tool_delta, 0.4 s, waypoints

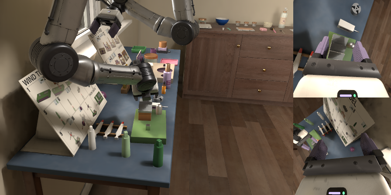R -183 248 1171, -40 65 -65, -85 0 53, 94. L 9 458 992, 6 71 70, 99 -14 7, 68. Base. Camera 581, 1 43 90, 100 -3 0

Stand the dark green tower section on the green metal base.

R500500500 L502504480498494464500 B500500500
